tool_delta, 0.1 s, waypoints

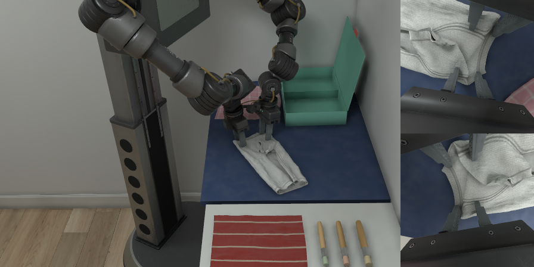R 52 1077 1464, 13 99 2, 39 -3 -92, 35. L 147 1076 1493, -10 99 -8, -40 3 92, 36. Base. Camera 1093, -5 57 82, 100 9 0

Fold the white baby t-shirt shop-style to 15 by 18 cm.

R500500502500500500496 L500501503500500500497 B500500500
